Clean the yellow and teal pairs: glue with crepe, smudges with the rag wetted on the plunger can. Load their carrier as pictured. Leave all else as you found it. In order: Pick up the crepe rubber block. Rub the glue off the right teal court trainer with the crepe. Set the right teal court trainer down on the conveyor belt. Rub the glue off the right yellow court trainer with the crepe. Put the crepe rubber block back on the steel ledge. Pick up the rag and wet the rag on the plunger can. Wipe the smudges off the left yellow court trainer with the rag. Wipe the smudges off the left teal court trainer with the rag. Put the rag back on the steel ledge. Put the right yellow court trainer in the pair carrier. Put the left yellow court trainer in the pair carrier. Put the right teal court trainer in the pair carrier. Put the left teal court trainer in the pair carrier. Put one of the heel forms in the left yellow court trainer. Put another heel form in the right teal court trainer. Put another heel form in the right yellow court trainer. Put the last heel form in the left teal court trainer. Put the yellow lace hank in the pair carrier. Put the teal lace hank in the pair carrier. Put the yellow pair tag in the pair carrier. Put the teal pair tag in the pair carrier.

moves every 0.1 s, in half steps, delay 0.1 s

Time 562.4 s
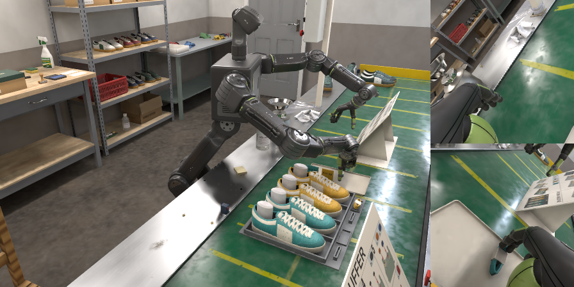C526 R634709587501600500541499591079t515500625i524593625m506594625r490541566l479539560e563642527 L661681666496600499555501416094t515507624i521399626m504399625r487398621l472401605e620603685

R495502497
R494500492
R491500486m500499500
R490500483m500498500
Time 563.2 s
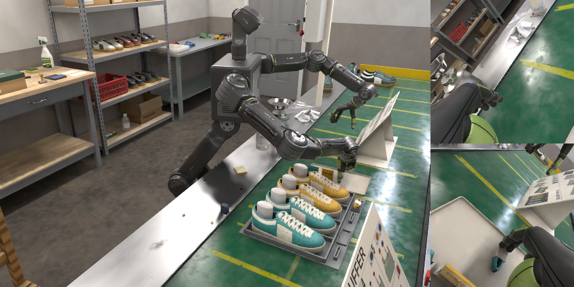C526 R632709583501600501541499591080t515500625i524593625m506595625r490541566l479539560e561642524 L661681666496600499555501417094t515507624i521399626m504399625r487398621l472401605e620603685

R500492502m500496500
R503490511
R506492518m500501500
R507494520m500502500
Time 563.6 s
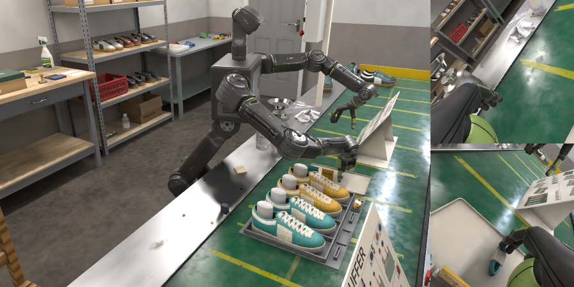C526 R633708584501600500541499591078t515500625i524593625m506592626r490541566l479539560e562641525 L661681666496600499555501416094t515507624i521399626m504399625r487398621l472401605e620603684

R507496522
R505498520
R502498511
hold
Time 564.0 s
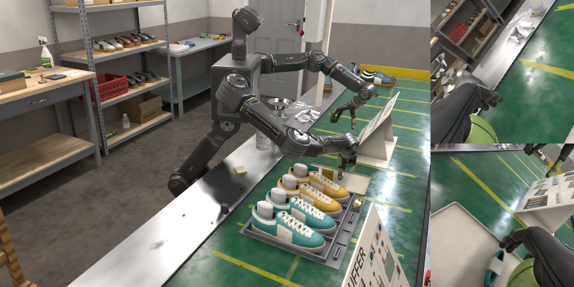C526 R635708588500600500541500591079t515500625i524593625m506594626r490541566l479539560e564641528 L661681666496600499555501416094t515507624i521399626m504399625r487398621l472401605e620603685

hold
hold
R502504507
R505510514500500502500
R503516511
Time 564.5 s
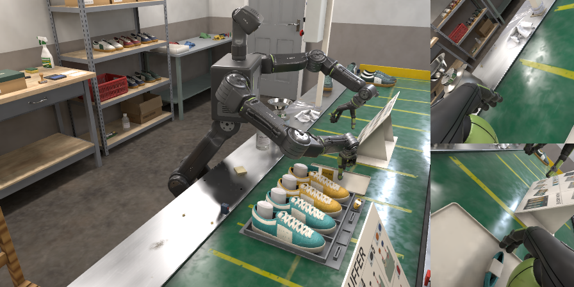C526 R635709589500600500541500591079t515500625i524593625m506594626r490541566l479539560e565642529 L661681666496600499555501417094t515507624i521399626m504399625r487398621l472401605e620603685

R499518504
R498510500
hold
hold
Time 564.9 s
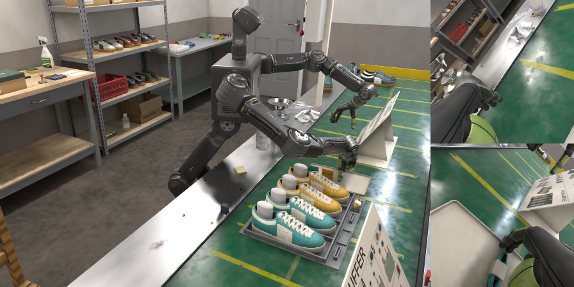C526 R636711590500600500541500591079t515500625i524593625m506594626r490541566l479539560e565643531 L661681666496600499555501417094t515507624i521399626m504399625r487398621l472401605e620603685

R498498500
Rt500504500i500495500m500495500
Rt500509500
Ri500495500m500495500
Rt500499500i500495500m500495500
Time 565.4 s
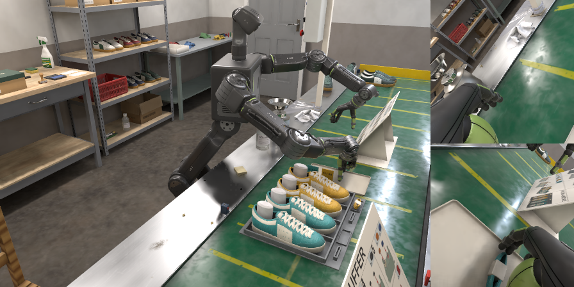C526 R636712590500600500541500591069t515505625i524590625m506590626r490541566l479539560e565643531 L661681666496600499555501417094t515507624i521399626m504399625r487398621l472401605e620603685

Rt501505500m500496499
Rt502525498i499488500m500489498r500500497l500500498
Rt503543493i498482499m500483497
Rt503546490i498479498m500480496r500500497l501500497
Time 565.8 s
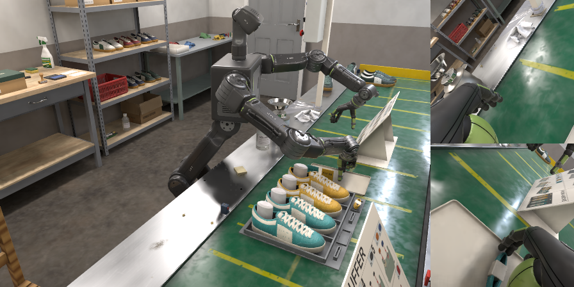C526 R636712590500600500541500591066t515506625i524588625m506587625r490541564l479540558e565643531 L661681666496600499555501417094t515507624i521399626m504399625r487398621l472401605e620603685

Ri498477498m499479496r500500497
Rt502541491i499478498m499480496r500500497l501500498
Rt502537493i499480499m500481497r500500497l500500498
Rt502533495i499482499m500483498r500500497l500500498
Rt501528496i499485499m500486498l500500498
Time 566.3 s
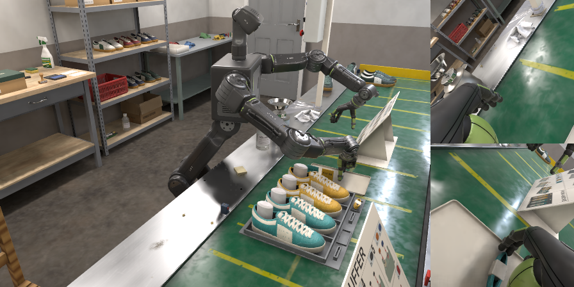C526 R636712590500600500541500591066t515507625i524588625m506587625r490540560l479540555e565643531 L661681666496600499555501417094t515507624i521399626m504399625r487398621l472401605e620603685

R498492500t501521498i499488500m500489499r500501497l500501498
R496470493t501519499i499490500m500490499l500501498
R492446482t501519499l500501498e496470472
R482434455500502500500t501522498i499489499m499489498r499501499
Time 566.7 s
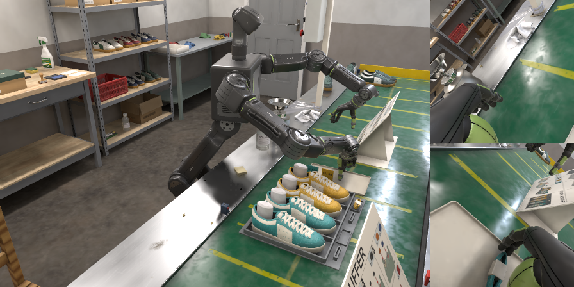C526 R635708589500600500541500591067t515506624i524588625m507587625r490541557l479541552e565640528 L661681666496600499555501417094t515507624i521399626m504399625r487398621l472401605e620603685

R474432428t502528497i499486499m499487498l500501499
R470434412500502500500t502531496i499485499m500486498r500501499
R470436410500502500500t502530496r500501499
R470436410500504500500t502528497i499486500e453464449
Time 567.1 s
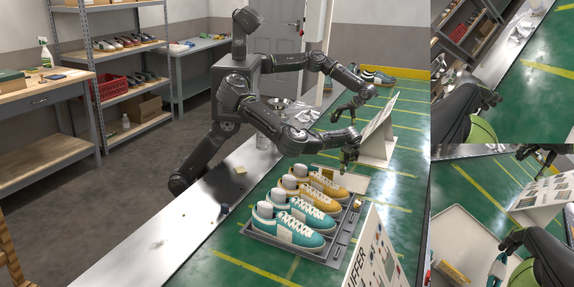C526 R631694573500600500542500591066t515506624i524587625m506587625r490542556l478542551e555633515 L661681666496600499555501417094t515507624i521399626m504399625r487398621l472401605e620603685

R470438410m499487498e452460453
R469444408500502500500t502526497
R468450404500502500500
R466460401500504502500t502528497i499486499m500487498
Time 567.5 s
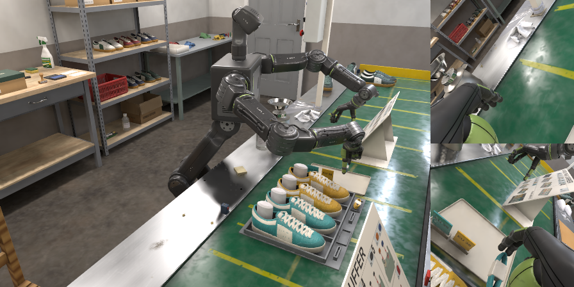C526 R625681553501600500544500590066t515506624i524587626m506587625r490543556l478542551e544626505 L661681666496600499555501417094t515507624i521399626m504399625r487398621l472401605e620603685

R467468397
R468480395500502500500
R466492395500504500500
R466508395e468490488
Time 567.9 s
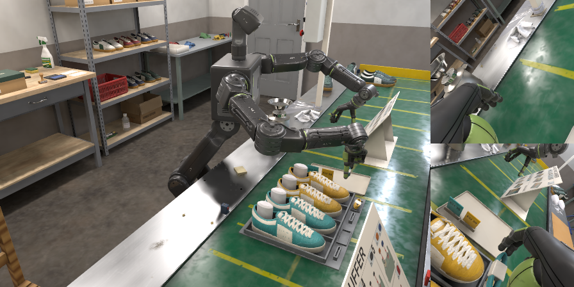C526 R618676531501600500546499589066t515506624i524587625m506587625r490543556l478542551e533623500 L661681666496600499555501417094t515507624i521399626m504399625r487398621l472401605e620603684

R468518395498504501500
R469526398498504500500t501527497i499487499
R469532400
R469536400500504500500t501526497m500488498
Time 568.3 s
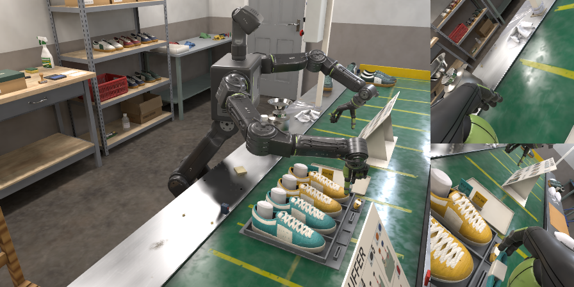C526 R611680508500600501549499587066t515506624i524587625m506587625r490543556l478542551e529624499 L661681666496600499555501417094t515507624i521399626m504399625r487398621l472401605e620603684

R470540404i499487500
R474558422498502501500t502525498
R481572444498502501500i499488500
R491572471
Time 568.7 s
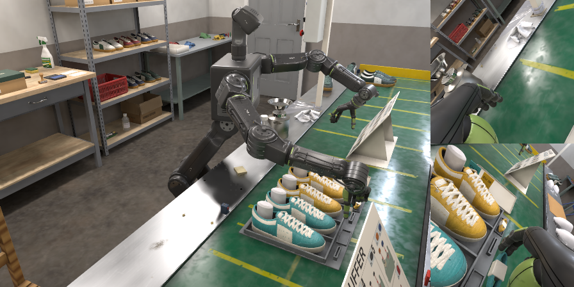C526 R605692489500600501551499586066t515506624i524587625m506587625r490543556l478542551e533629502 L661681666496600499555501416094t515507624i521399626m504399625r487398621l472401605e620603684

R496558491t501527497i499487499
R500532502
R499508504
R497498503
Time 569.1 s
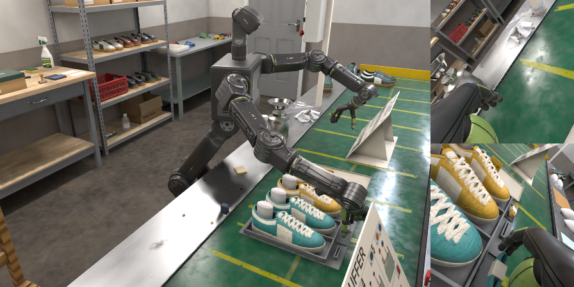C526 R605702486500600501551499586066t515506624i524587625m506587625r490543556l478542551e537632504 L661681666496600499555501417094t515507624i521399626m504399625r487398621l472401605e620603685

R497498503498500500500
hold
R500496502t502526498
hold
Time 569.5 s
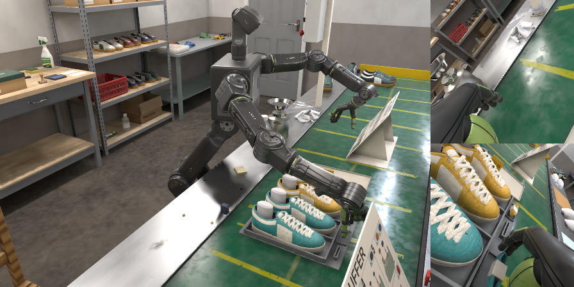C526 R604703486500600500551500586066t515506624i524587625m506587625r490543556l478542551e537632504 L661681666496600499555501417094t515507624i521399626m504399625r487398621l472401605e620603684

hold
R497496503
Rt502527497
R497504505t502529497i499486500m499487499
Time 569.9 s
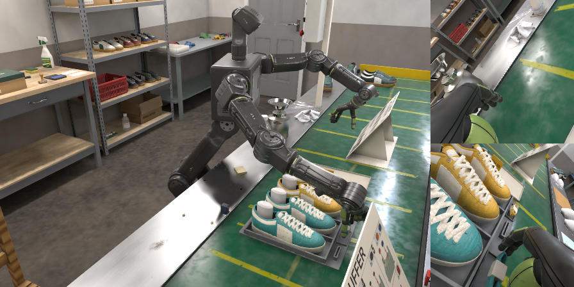C526 R604702486500600500551500586066t515506625i524587625m506587625r490543556l478542551e537632504 L661681666496600499555501417094t515507624i521399626m504399625r487398621l472401605e620603684

R494520509500502502500e507504504
R493526511501502502500
R496522507t502530496i499485499m500486497
R497518505t502532496m500485497
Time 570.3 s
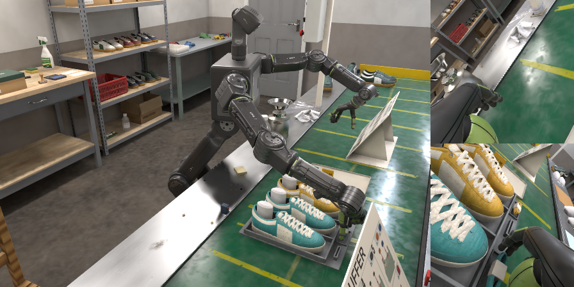C526 R603708487499600501551500586066t515506625i524587626m506587626r490543556l478542551e538634505 L661681666496600499555501417094t515507624i521399626m504399625r487398621l472401605e620603684

R499514504i499484499
R498508501t502531496i499485499m500486498
R497502503
R497502503
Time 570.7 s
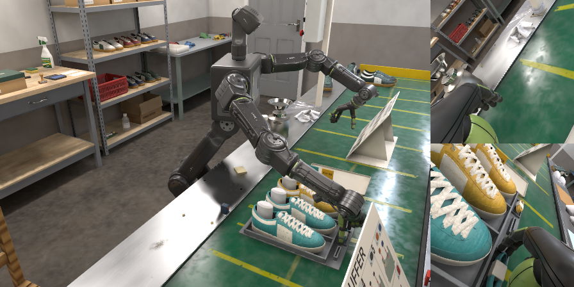C526 R604710488499600501552500586066t515506625i524587625m506587625r490543556l478542551e539635506 L661681666496600499555501417094t515507624i521399626m504399625r487398621l472401605e620603684

hold
Rt502529496i499486499m500487498
R497500503
R499496504
R500496502t501527497i499487499m499488498
Rt501525498i499488500m499489499
R500496502t501523498i499489500
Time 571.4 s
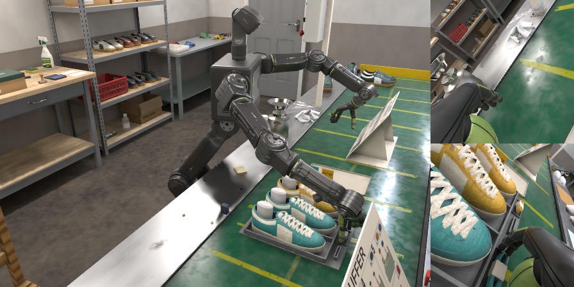C526 R604710487499600501551500586066t515506624i524587625m506587625r490543556l478542551e540635506 L661681666496600499555501416094t515507624i521399626m504399625r487398621l472401605e620603684

Rt501522499m500490499
R499500504i500489500
Rt501524498
R497502503t501527497i499487499m500488498
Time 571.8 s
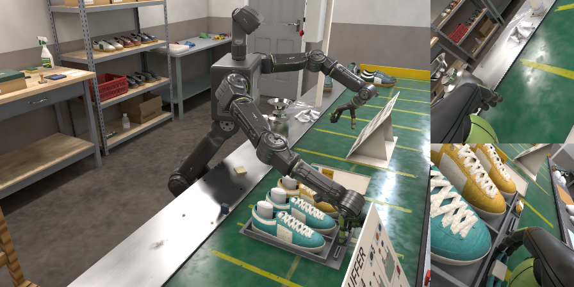C526 R604710487499600501551500586067t515505624i524587625m506587626r490543556l478542551e540635507 L661681666496600499555501417094t515507624i521399626m504399625r487398621l472401605e620603684

Rt502530496i499486499m500486497
hold
Rt501529497m500487498
Rt501528497
R498500501500500500500t501526498i499487500m499488499
Rt501525498i499488500
Rm500489499
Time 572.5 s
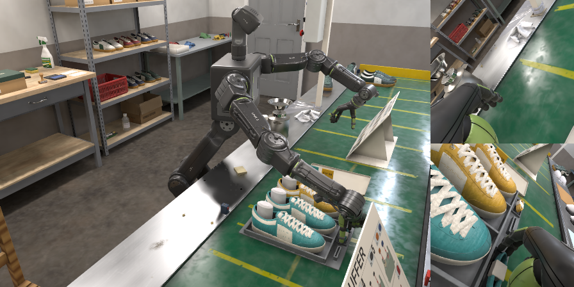C526 R604710487499600501552500586066t515506624i524587625m506587625r490543556l478542551e541635507 L661681666496600499555501417094t515507624i521399626m504399625r487398621l472401605e620603684

R497500503m500488498
R495500505t501527497i499487499
hold
hold
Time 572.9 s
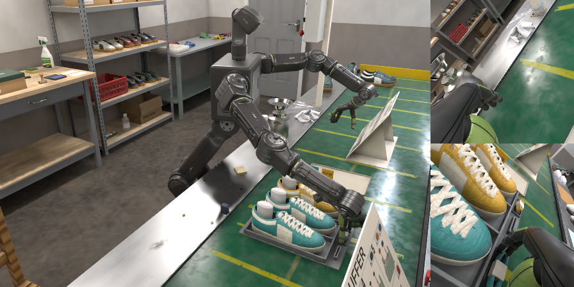C526 R604710487499600500552500586066t514506624i524587625m506587625r490543556l478542551e540635506 L661681666496600499555501417094t515507624i521399626m504399625r487398621l472401605e620603684

hold
Rt502525498
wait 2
Rt501512500i500494500m500494499
Rt500501500i500501500m500500501
Rt500498500i500502500m500502500
Rt500496500i500504500m500504500
Rt500493500i500508500m500508499r500499502l500499501
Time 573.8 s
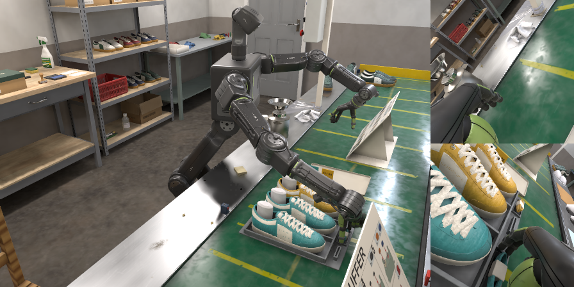C526 R604710488499600501551500586071t514503624i524589625m506589626r490543556l478542551e540635506 L661681666496600499555501417094t515507624i521399626m504399625r487398621l472401605e620603684

Rt501494500i500506500m500508500r500497503l501497503
Rt501497500m500504500r500498506l501498505
Rt501500500r500499504l500499503
Rm500499500r500500503l500500502
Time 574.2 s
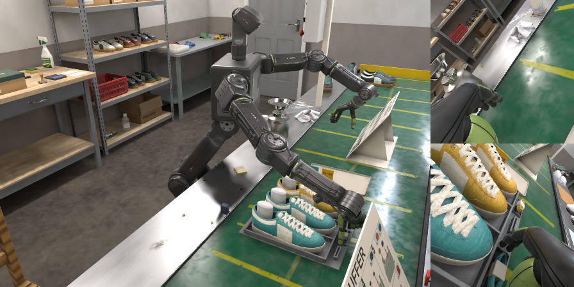C526 R604710488499600501551500586084t515497624i524596625m506597625r490540561l479539555e540635506 L661681666496600499555501417094t515507624i521399626m504399625r487398621l472401605e620603684

Rt500501500r500500502l500500502
Rr500500502
Rr500500502l501500502
Rr500500502
Rr500500502l500500502
Rr500500502l500500502
R499496506
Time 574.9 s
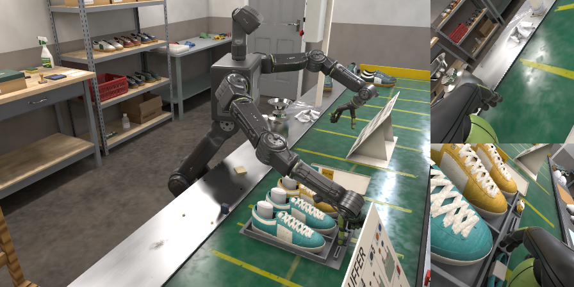C526 R604710488499600501551500586082t515498624i524596625m506596625r490540566l478539559e540635506 L661681666496600499555501417094t515507624i521399626m504399625r487398621l472401605e620603684

hold
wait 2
R499494504
hold
R501494506
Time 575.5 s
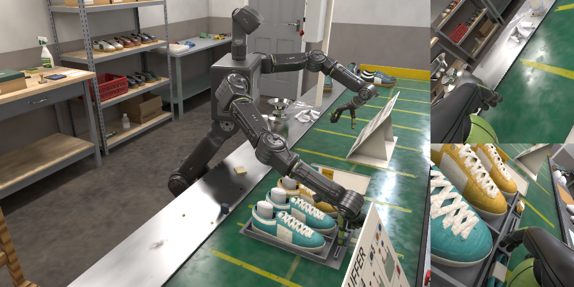C526 R604710488499600501551500586082t515498624i524596625m506596625r490540566l479539560e539635506 L661681666496600499555501417094t515507624i521399626m504399625r487398621l472401605e620603684

R501494506
hold
hold
hold
R499496506
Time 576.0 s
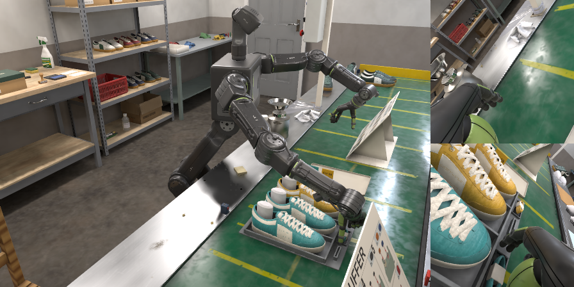C526 R604710489499600501551500586082t515498624i524596625m506596625r490540566l479539560e539635506 L661681666496600499555501417094t515507624i521399626m504399625r487398621l472401605e620603684

hold
R501498506
hold
hold
